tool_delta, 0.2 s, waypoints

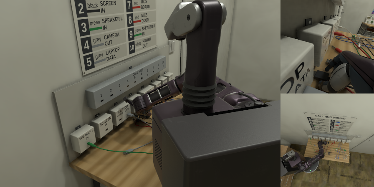R -40 542 942, -42 86 31, 60 0 80, 16, tips 12 19 104, 13 59 105, 6 37 62, -8 34 56, -18 33 50. Base. Camera 1422, -2 40 92, 100 5 0

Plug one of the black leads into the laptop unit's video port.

R497500505500500500499t500500500i500500500m500500500r500500500l500500500
